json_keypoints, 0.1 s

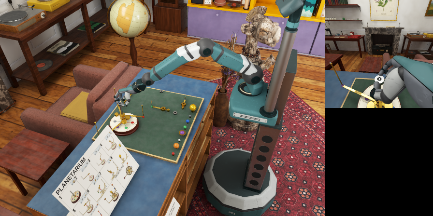R 749 353 185, 18 62 -76, 96 -28 0, 11, tips 18 29 106, 18 64 108, 7 45 63. Base. Camera 32 1404 1241, 29 -69 -66, -93 -36 -4
{"arm": {"points": [727.1, 278.7, 276.7, 734.1, 357.5, 185.1, 763.4, 349.0, 185.1], "thumb": [17.8, 28.8, 106.3], "index": [17.8, 64.1, 107.9], "middle": [6.6, 44.5, 62.6]}, "base": [0.0, 0.0, 0.000]}

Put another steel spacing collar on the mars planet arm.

{"arm": {"points": [727.2, 278.7, 263.5, 739.2, 356.2, 172.1, 758.4, 350.7, 172.1], "thumb": [18.1, 31.5, 104.9], "index": [18.6, 58.9, 105.7], "middle": [6.6, 44.5, 62.5]}}
